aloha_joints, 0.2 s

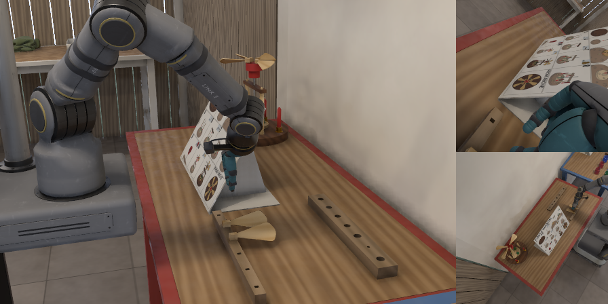R joints 60 41 52 118 8 43 -106, 396 25 130, -1 1 -100, 5 100 1, 10, tips 13 24 104, 13 55 105, 5 37 62. Torso joints 594. Base. Camera 128 -1030 594, 23 91 -34, 97 -25 -2
[1.046, 0.709, 0.915, 2.060, 0.144, 0.744, -1.857, 0.12, 0.013, 0.024, 0.104, 0.013, 0.055, 0.105, 0.005, 0.037, 0.062, 0.594, 0.000, 0.000, 0.000]

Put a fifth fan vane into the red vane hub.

[1.032, 0.811, 0.832, 2.052, 0.070, 0.697, -1.929, 0.12, 0.013, 0.024, 0.104, 0.013, 0.054, 0.105, 0.005, 0.037, 0.062, 0.594, 0.000, 0.000, 0.000]
